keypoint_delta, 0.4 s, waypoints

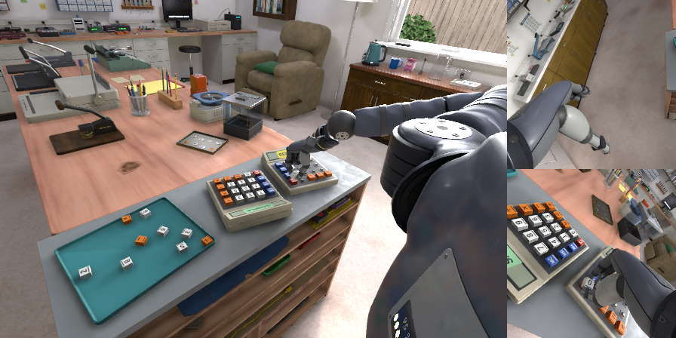R 155 459 689, 0 100 0, -68 0 74, 7, tips 15 31 124, 15 61 126, 7 45 63, -10 43 56, -22 42 51. L -258 241 -26, 0 100 0, 98 0 -19, 96, tips 15 12 123, 21 -106 124, 4 -106 125, -13 -107 122, -28 -104 102. Base. Camera 534, 3 55 84, 100 -6 0

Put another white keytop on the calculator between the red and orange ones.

R530499521490500502509500499t501516495i502485495m500500500r500500500l501499500 L500499500499501500499500500 B500500500
